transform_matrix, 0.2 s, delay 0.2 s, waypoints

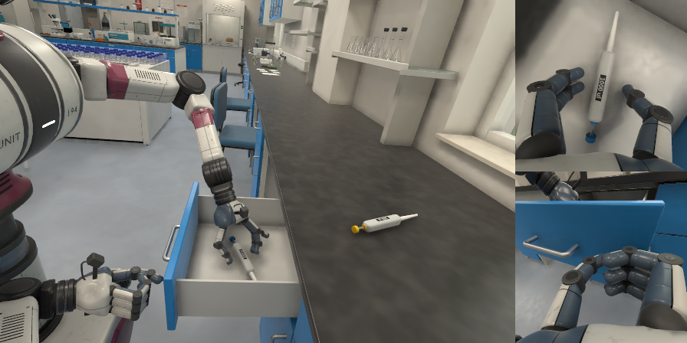R 384 -29 750, 89 41 -17, 42 -91 1, 0, tips 0 1 145, 23 11 108, 0 11 108, -23 11 108. L 582 110 710, 35 -43 -83, -86 -50 -10, 57, tips 0 42 145, 23 -33 146, 0 -33 147, -23 -100 131. Camera 541 -482 1257, 9 89 -44, 99 -6 9
right matrix: 0.155 0.421 0.894 0.384 0.078 -0.907 0.414 -0.029 0.985 0.006 -0.173 0.750; gripper: 0.000; thumb: 0.000 0.001 0.145; index: 0.023 0.011 0.108; middle: 0.000 0.011 0.108; ring: -0.023 0.011 0.108
left matrix: 0.369 -0.863 0.346 0.582 -0.754 -0.495 -0.432 0.110 0.544 -0.102 -0.833 0.710; gripper: 0.057; thumb: 0.000 0.042 0.145; index: 0.023 -0.033 0.146; middle: 0.000 -0.033 0.147; ring: -0.023 -0.100 0.131

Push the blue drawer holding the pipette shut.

right matrix: 0.150 0.426 0.892 0.384 0.093 -0.904 0.417 -0.029 0.984 0.020 -0.175 0.750; thumb: 0.000 0.000 0.145; index: 0.023 0.011 0.109; middle: 0.000 0.012 0.108; ring: -0.023 0.011 0.109
left matrix: 0.369 -0.862 0.347 0.580 -0.754 -0.496 -0.431 0.110 0.544 -0.103 -0.833 0.780; thumb: 0.000 0.039 0.145; index: 0.023 -0.035 0.146; middle: 0.000 -0.036 0.147; ring: -0.023 -0.103 0.128
